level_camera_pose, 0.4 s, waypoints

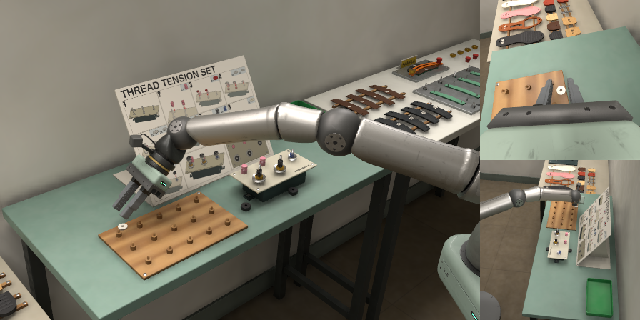R -237 775 1088, -60 68 -42, -58 0 82, 30. Base. Camera 1685, 2 50 86, 100 -4 0
R441694522440568458442500582030 B500500500

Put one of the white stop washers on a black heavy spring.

R441695522440568458443500582030
